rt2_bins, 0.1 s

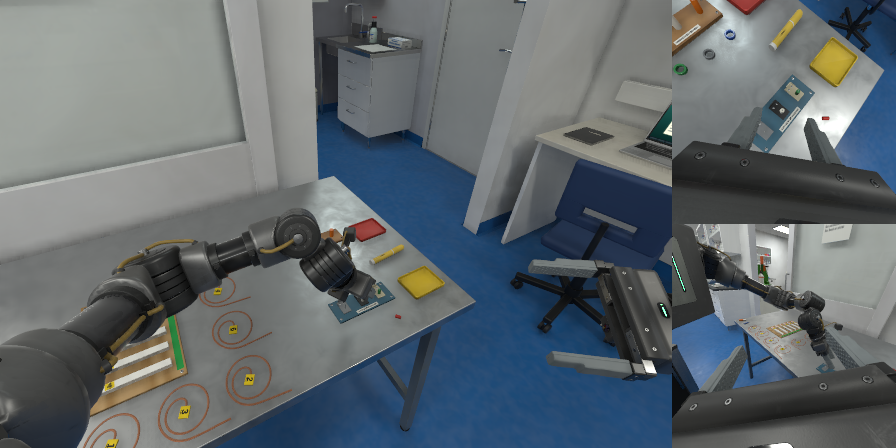R 482 -102 1132, -20 98 -7, 94 22 27, 110. L 643 198 884, 58 -10 -81, -17 -98 0, 60. Camera 130 34 1463, 74 31 -60, 39 -92 0

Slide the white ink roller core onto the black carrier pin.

0 128 128 128 128 128 128 0 125 128 132 127 123 128 117
